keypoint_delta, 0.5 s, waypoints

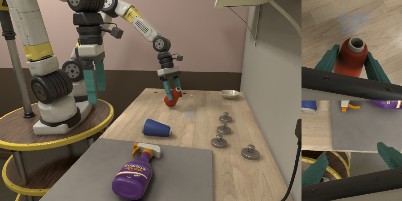R -168 192 615, 0 100 0, 1 0 -100, 110. L 109 346 1002, 22 94 -27, -77 0 -64, 55. Camera 417, -1 34 94, 100 4 0

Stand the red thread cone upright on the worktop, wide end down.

R500500500500500500500500500 L496516530520461448519462416
